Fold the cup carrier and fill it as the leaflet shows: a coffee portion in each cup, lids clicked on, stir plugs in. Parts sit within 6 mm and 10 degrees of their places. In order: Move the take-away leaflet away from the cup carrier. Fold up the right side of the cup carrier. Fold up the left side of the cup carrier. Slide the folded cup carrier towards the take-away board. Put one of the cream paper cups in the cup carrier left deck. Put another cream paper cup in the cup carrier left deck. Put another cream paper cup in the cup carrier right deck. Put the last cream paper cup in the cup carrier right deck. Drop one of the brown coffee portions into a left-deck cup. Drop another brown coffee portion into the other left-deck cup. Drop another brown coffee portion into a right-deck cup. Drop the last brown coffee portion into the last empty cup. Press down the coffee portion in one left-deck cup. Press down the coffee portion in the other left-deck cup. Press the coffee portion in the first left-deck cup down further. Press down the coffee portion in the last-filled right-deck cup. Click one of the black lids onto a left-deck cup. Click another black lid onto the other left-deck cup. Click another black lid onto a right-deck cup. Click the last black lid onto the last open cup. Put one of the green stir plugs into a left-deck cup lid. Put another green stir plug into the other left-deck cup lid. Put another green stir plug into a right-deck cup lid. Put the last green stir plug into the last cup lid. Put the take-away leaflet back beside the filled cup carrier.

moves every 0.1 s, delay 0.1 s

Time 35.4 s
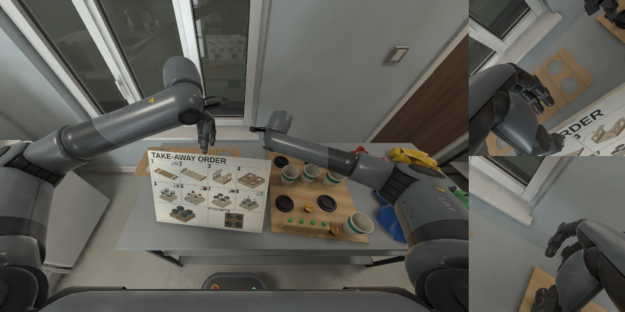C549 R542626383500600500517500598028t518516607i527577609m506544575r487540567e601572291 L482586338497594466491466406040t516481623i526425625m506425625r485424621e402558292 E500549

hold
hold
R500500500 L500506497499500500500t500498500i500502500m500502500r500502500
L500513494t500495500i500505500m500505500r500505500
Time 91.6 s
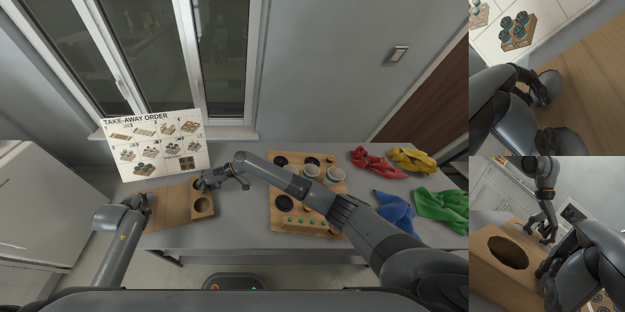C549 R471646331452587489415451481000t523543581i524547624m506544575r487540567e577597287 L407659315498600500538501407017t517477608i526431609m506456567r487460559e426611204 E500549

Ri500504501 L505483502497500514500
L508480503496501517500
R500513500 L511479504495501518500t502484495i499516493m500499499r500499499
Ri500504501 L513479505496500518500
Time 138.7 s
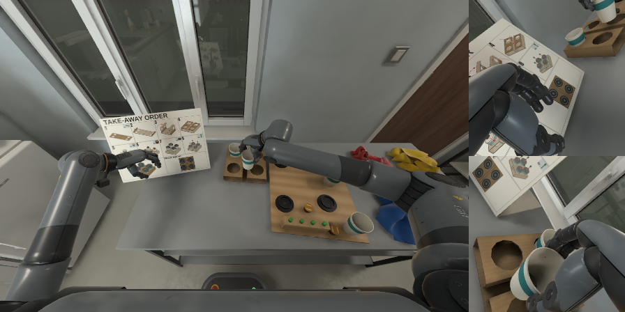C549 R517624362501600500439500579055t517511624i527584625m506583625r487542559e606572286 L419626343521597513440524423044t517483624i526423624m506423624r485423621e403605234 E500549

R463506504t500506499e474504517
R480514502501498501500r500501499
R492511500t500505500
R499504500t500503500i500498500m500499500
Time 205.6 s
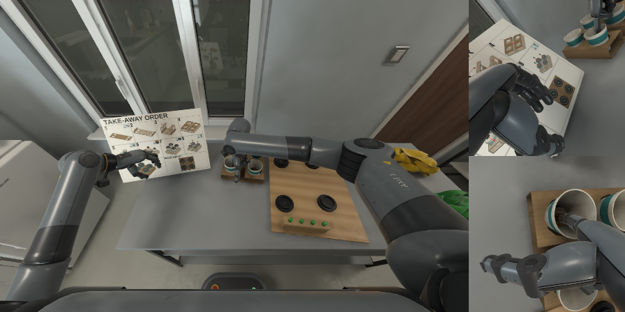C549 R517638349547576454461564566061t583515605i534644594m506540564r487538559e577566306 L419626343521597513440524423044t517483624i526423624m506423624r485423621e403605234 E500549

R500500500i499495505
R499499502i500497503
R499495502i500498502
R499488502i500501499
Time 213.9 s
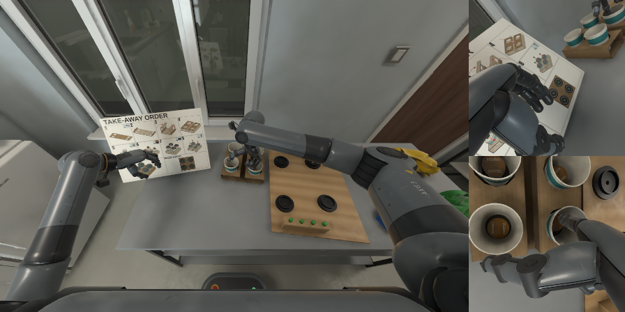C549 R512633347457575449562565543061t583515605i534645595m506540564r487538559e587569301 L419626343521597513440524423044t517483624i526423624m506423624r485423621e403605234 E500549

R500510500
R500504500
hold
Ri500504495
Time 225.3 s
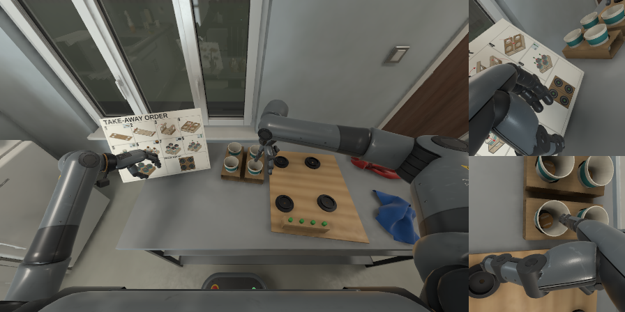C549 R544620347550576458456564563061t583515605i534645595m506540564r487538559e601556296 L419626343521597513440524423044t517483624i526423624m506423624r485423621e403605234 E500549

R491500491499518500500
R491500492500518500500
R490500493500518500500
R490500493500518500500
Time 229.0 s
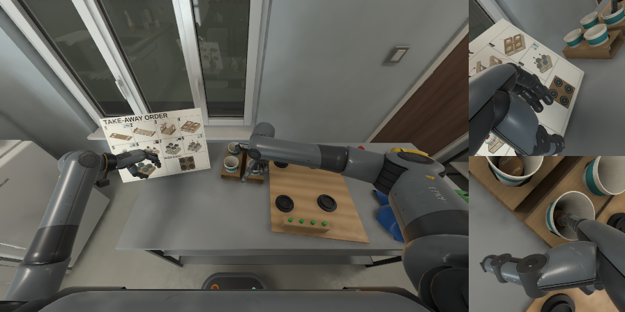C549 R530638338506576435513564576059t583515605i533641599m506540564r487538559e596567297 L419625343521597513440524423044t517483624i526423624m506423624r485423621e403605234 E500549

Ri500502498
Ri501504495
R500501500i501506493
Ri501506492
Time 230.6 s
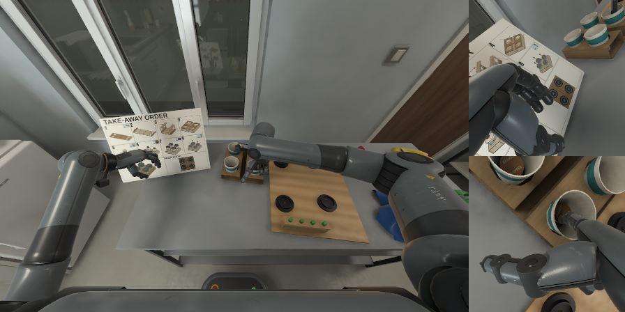C549 R530638338506575434513565575060t583515605i533643595m506540564r487538559e596567297 L419625343521597513440524423044t517483624i526423624m506423624r485423621e403605234 E500549

R500498504i500499501
R500497507
R499498509
R499501507
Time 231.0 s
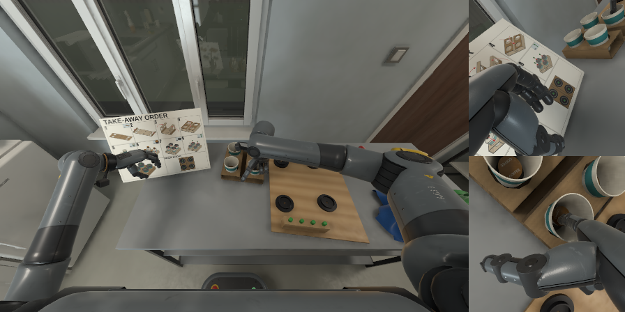C549 R530637340506575434513565575060t583515605i533642597m506540564r487538559e595567298 L419625343521597513440524423044t517483624i526423624m506423624r485423621e403605234 E500549

R500503502
R500503496
R499501493
R499497494
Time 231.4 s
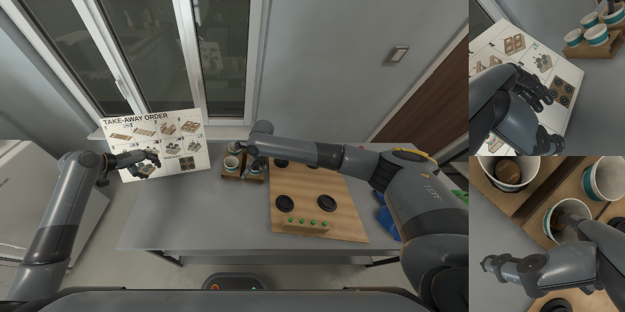C549 R530638341506575434513565575060t583515605i533643596m506540564r487538559e595568297 L419626343521597513440524423044t517483624i526423624m506423624r485423621e403605234 E500549

R500490497
R500480499e504488501
R500468500
R500464500
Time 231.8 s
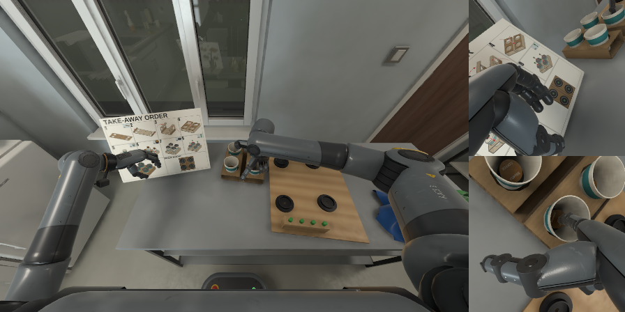C549 R529632339506575434513565575060t583515605i533642597m506540564r487538559e597564297 L419626343521597513440524423044t517483624i526423624m506423624r485423621e403605234 E500549

R501469500
R500479500
R500490501
hold
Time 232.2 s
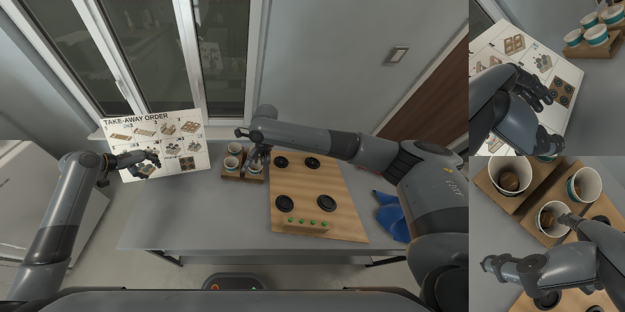C549 R529621339506575435513564575060t583515605i533642597m506540564r487538559e598560298 L419626343521597513440524423044t517483624i526423624m506423624r485423621e403605234 E500549

hold
hold
Rt472493514i496462525m500508537r500502508
Rt440487519i495453527m500552560
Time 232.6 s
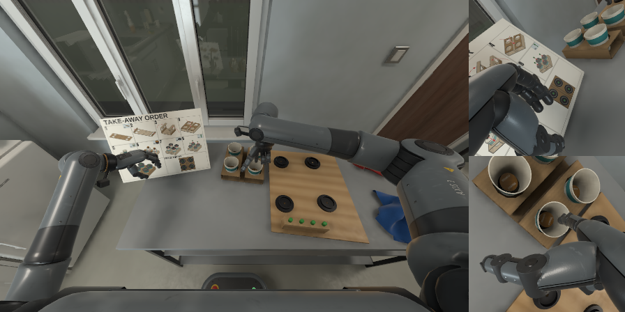C549 R529620339506575434513565575060t583515605i533642597m506540564r487538559e598560298 L419626343521597513440524423044t517483624i526423624m506423624r485423621e403605234 E500549

Rt446483515i496466519m500558551
Rt468485505i499492506m500553521
Rt488488500m500526502
Rt492493499i500501501m500513500
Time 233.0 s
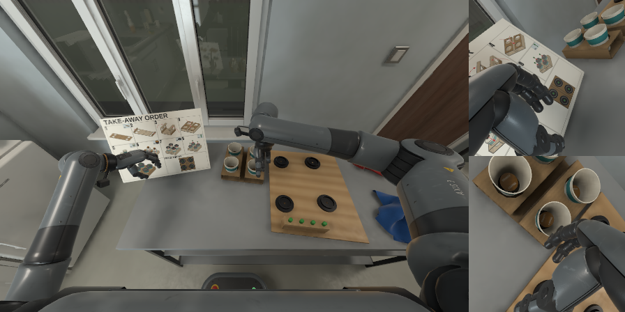C549 R529620339506575434513565575089t524494624i529603624m506598625r487540567e598560298 L419626343521597513440524423044t517483624i526423624m506423624r485423621e403605234 E500549

Rt494495498i500502499
Ri500502499
hold
hold
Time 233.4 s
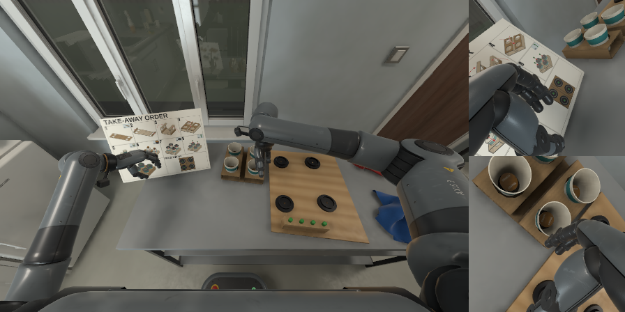C549 R529620339506575434513565575096t517488622i529605623m506606625r487540567e598560298 L419626343521597513440524423044t517483624i526423624m506423624r485423621e403605234 E500549

Rt500499500i500500501
R501499501501500500500t500510502i499491502m500497500
R506495506504499501500t500516502i499485502m500491500
R513495514507496502500t500516501i499490500m500489499
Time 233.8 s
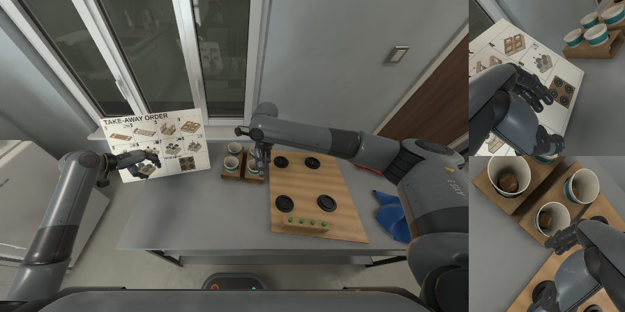C549 R530620340506576435513564576092t517493623i528599626m506605625r487540567e598560298 L419626343521597513440524423044t517483624i526423624m506423624r485423621e403605234 E500549

R521505522511494504500t500511500i500495498m500489500
R527515528515493505500t500504500i499494499m500488500
R530519531516492504500t500504500i500496500m500495500
R530519531516492504500i500495500m500495500
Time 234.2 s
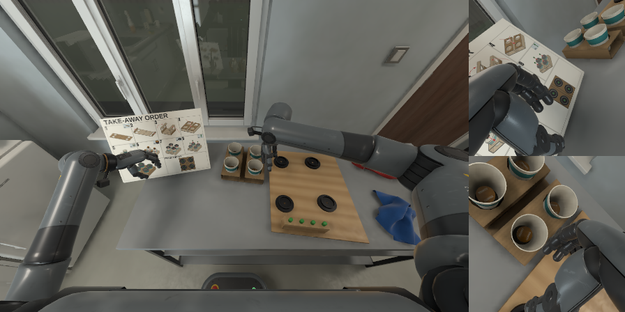C549 R539623351507587451502549587066t517506624i527588625m506589625r487540567e604560293 L419626343521597513440524423044t517483624i526423624m506423624r485423621e403605234 E500549

R529519530517492505500t500504500i500499500m500499500
R529520530517491505500t500499500e516504483
R530520531517491505500t500501500i500499500m500499500
R531520531517492505500t500508500i500495500m500495500r500500498
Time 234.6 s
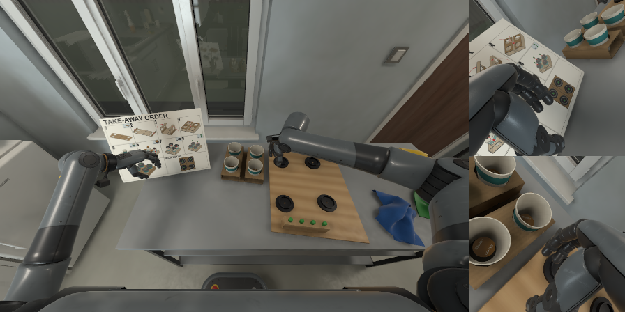C549 R552631365506596474487526596062t517509624i527586625m506588625r487540567e611561287 L419626343521597513441524423044t517483624i526423624m506423624r485423621e403605234 E500549

R531521531517492505500t499500500i500499500m500498500r500501500
R527522527515493504500t500498500m500499500
R518524517510495503500r500500501
R508522509506498502500
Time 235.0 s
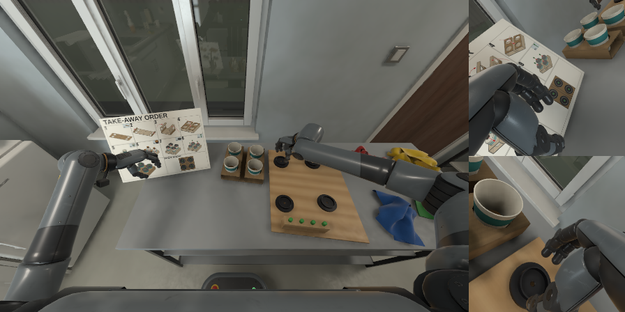C549 R564641378501600496475504597058t517510624i527585625m506585625r487541567e614566281 L419625343521597513440524423044t517483624i526423624m506423624r485423621e403605234 E500549

R503513503
hold
hold
R500507499501499500500
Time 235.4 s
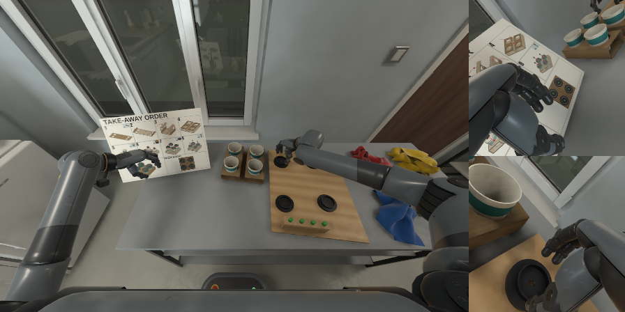C549 R565645380500600499474500597060t517509624i527585625m506585625r487540567e613569281 L419625343521597513440524423044t517483624i526423624m506423624r485423621e403605234 E500549

R500514499
R500516499
R500513500
R499508500
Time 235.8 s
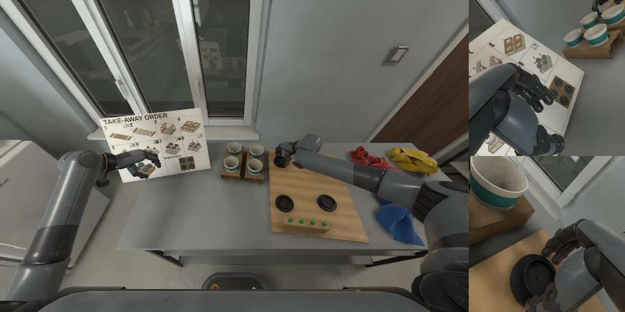C549 R565651380500600500473500596060t517509624i527585625m506585625r487540567e612573280 L419625343521597513440524423044t517483624i526423624m506423624r485423621e403605234 E500549

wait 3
Rt500502500i500498500m500498500
Rt500505500i500495500m500495500
hold
Ri500495500m500495500
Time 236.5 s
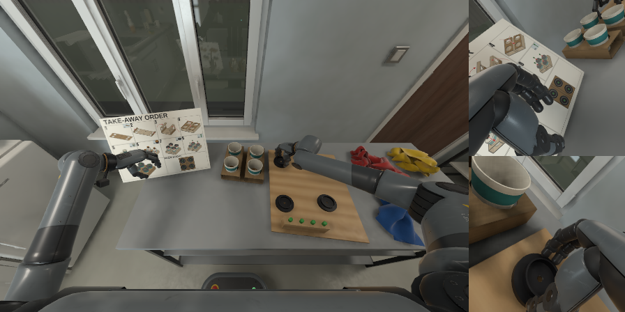C549 R565651380500600500473499596058t516509624i527583625m506584625r487540567e611573281 L419625343521597513440524423044t517483624i526423624m506423624r485423621e403605234 E500549

Rt501500500i500495500m500495500
Ri500495500m500495500
Ri500499500m500499500
Rt501513499i500495499m500495498r500500499
Rt501526497i499490498m500489497r500500497
Rt502535493i499484497m500484495
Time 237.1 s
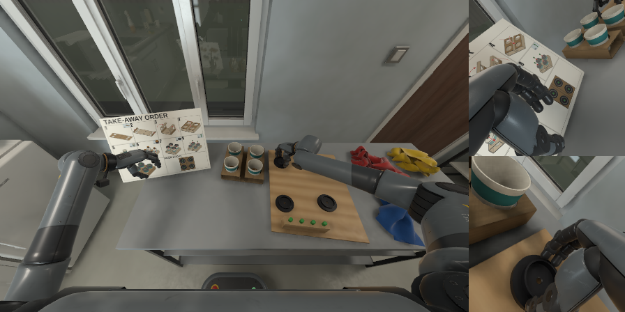C549 R565651380500600501473499596054t517509623i526578624m506582625r487540566e611573281 L419625343521597514440524423044t517483624i526423624m506423624r485423621e403605234 E500549

Rm500483496r500500497
Rr500500497
Rr500500497
Ri499486498m500484496r500500497
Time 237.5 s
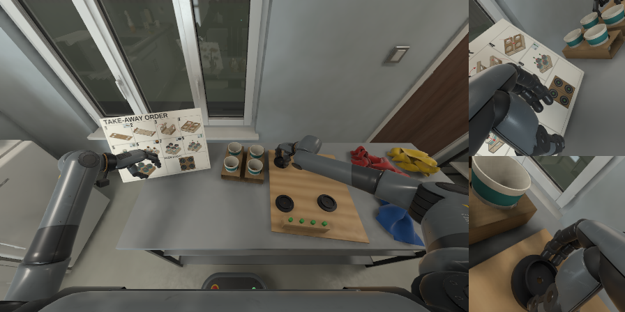C549 R565651380500600501473499596053t515510624i526578624m506582625r487540563e611573281 L419625343521597514440524423044t517483624i526423624m506423624r485423621e403605234 E500549

Rt504532494r500500497
R501501500t503529495i499488498m500485496
R501490500t503528496m500486497r500501498
R501476500t503527496i499489499r500501498e507484500
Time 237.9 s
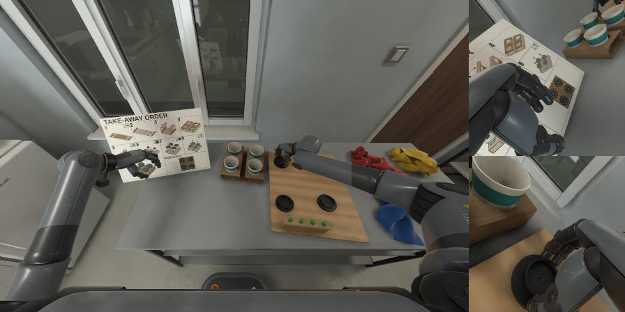C549 R565651380500600500473500596053t515510624i526579624m506582625r487540559e612572280 L419625343521597513440524423044t517483624i526423624m506423624r485423621e403605234 E500549

R495462501500499499500t503526496m500487497e508477501
R489456501500498499500r500501499
R476460504500496500500
R464470506499494500500
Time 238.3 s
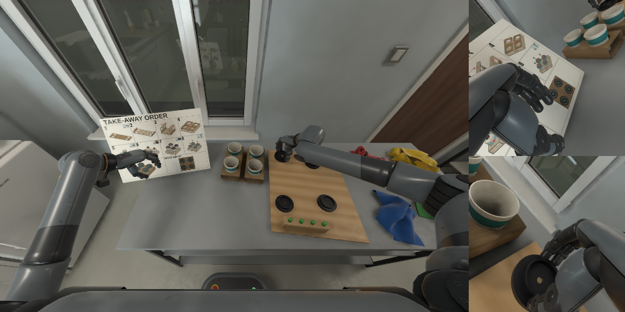C549 R563637380500600501472499596053t515511624i526579625m506583625r487542557e614565281 L419626343521597513440524423044t517483624i526423624m506423624r485423621e403605234 E500549

R455483507499492500500
R452492508500491500500
R451498508500491500500
R450499508500491500500e472503523
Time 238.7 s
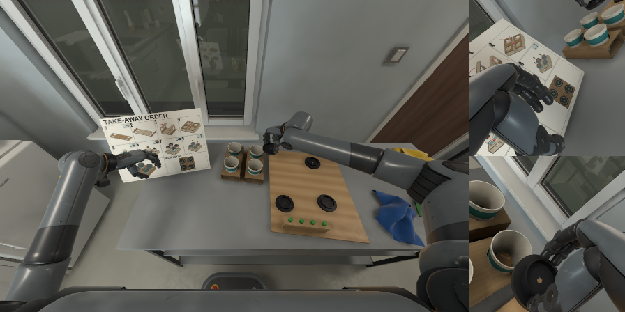C549 R542628383500600500460500592053t515511624i526579625m506583625r487542557e605565291 L419626343521597513440524423044t517483624i526423624m506423624r485423621e403605234 E500549

R450499507500491500500e470501523
R450499508500491500500
R451500508500491500500
R452499507500491500500
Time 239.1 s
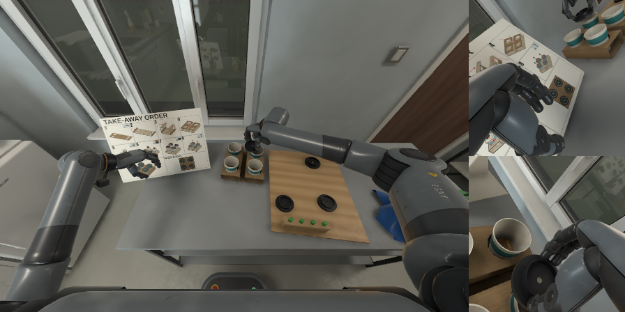C549 R523628386500600500449501586053t515511624i526579625m506583625r487542557e594566299 L419625343521597513440524423044t517483624i526423624m506423624r485423621e403605234 E500549

R461499505500493500500
R472499504501495500500
R485500502
hold
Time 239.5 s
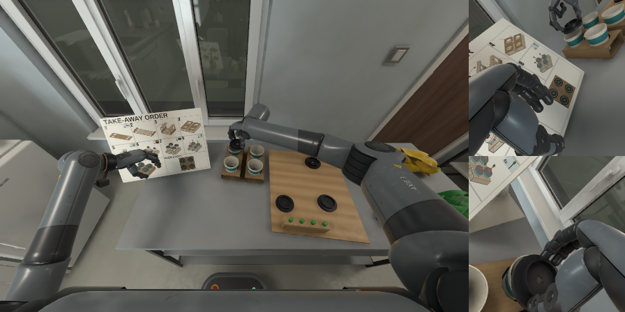C549 R504628389501600500439501579053t515511624i526579625m506583625r487542557e580567305 L419625343521597513440524423044t517483624i526423624m506423624r485423621e403605234 E500549

hold
hold
hold
hold
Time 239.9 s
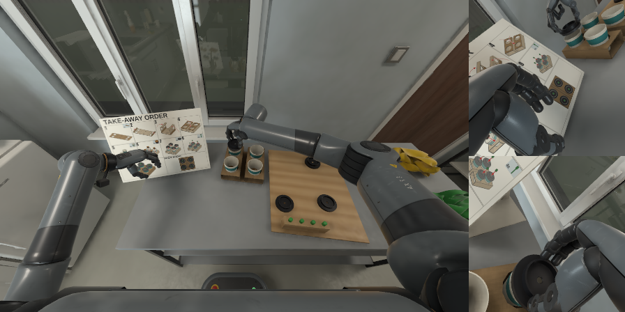C549 R504628389501600500439500579053t515511624i526579625m506583625r487542557e580567305 L419625343521597513440524423044t517483624i526423624m506423624r485423621e403605234 E500549

R499507503500500501500
R498513504499500503500
R499514503
R500511501
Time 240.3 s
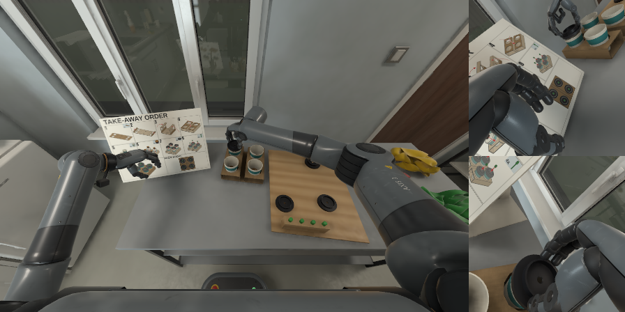C549 R504631390498600499439500579053t515511624i526579625m506583625r487542557e578568304 L419625343521597513440524423044t517483624i526423624m506423624r485423621e403605234 E500549

R500510500
R500509499
R501510499e498501500
R501513499
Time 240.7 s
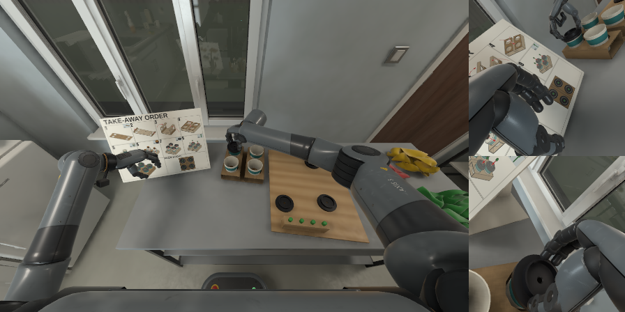C549 R503634391498600500439499579053t515510624i526579625m506582625r487542557e577570305 L419625343521597514440524423044t517483624i526423624m506423624r485423621e403605235 E500549

hold
hold
R501506500
R501502500
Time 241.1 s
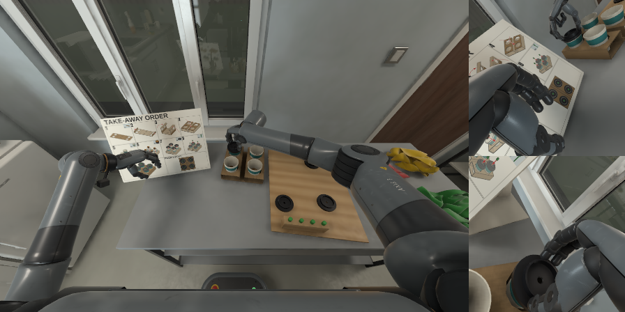C549 R503635391498600500439499579053t515511624i526579625m506583625r487542557e577570305 L419626343521597514440524423044t517483624i526423624m506423624r485423621e403606235 E500549

R500500499
R500500498
hold
hold
